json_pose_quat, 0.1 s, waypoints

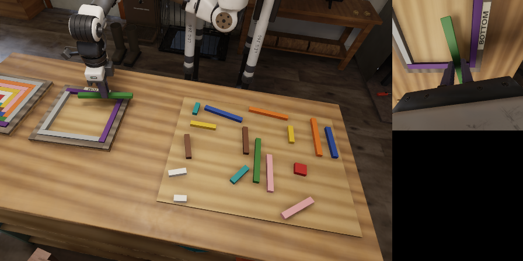R 599 -358 82, 1 -2 -100, -97 -26 -1, 16. Base. Camera 1125 13 641, -61 -6 -79, -17 98 6
{"arm": {"position": [0.599, -0.358, 0.082], "rotation": [0.005, 0.793, -0.609, 0.012], "gripper": 0.016}, "base": [0.000, 0.000, 0.000]}

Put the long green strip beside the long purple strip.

{"arm": {"position": [0.580, -0.417, 0.071], "rotation": [0.009, 0.732, -0.681, 0.013], "gripper": 0.009}}
